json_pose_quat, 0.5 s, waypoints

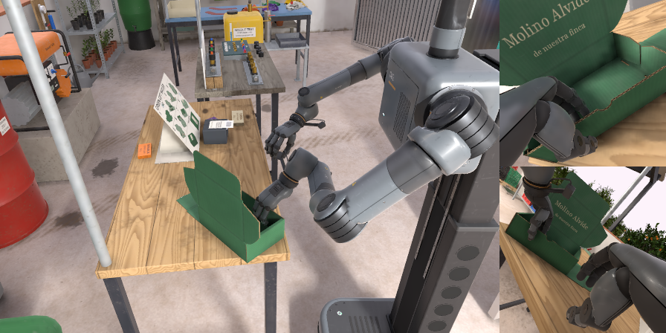R 406 -341 920, 31 30 -90, 66 62 43, 42, tips 17 18 124, 26 76 125, 6 76 124, -15 76 121. L 458 -77 857, 10 -18 -98, -77 -63 4, 31, tips 17 -23 124, 26 -71 125, 6 -70 124, -15 -71 121. Base. Camera 451 849 1655, 5 -83 -55, -100 -4 -3
{"right": {"position": [0.406, -0.341, 0.920], "rotation": [0.086, 0.386, 0.896, 0.202], "gripper": 0.042, "thumb": [0.017, 0.018, 0.124], "index": [0.026, 0.076, 0.125], "middle": [0.006, 0.076, 0.124], "ring": [-0.015, 0.076, 0.121]}, "left": {"position": [0.458, -0.077, 0.857], "rotation": [0.061, 0.899, -0.425, 0.087], "gripper": 0.031, "thumb": [0.017, -0.023, 0.124], "index": [0.026, -0.071, 0.125], "middle": [0.006, -0.070, 0.124], "ring": [-0.015, -0.071, 0.121]}, "base": [0.000, 0.000, 0.000]}

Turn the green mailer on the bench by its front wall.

{"right": {"position": [0.406, -0.340, 0.920], "rotation": [0.085, 0.385, 0.896, 0.202], "thumb": [0.017, 0.017, 0.124], "index": [0.026, 0.075, 0.125], "middle": [0.006, 0.075, 0.124]}, "left": {"position": [0.458, -0.076, 0.838], "rotation": [0.062, 0.898, -0.427, 0.088], "gripper": 0.032, "index": [0.026, -0.070, 0.125], "ring": [-0.014, -0.071, 0.121]}}
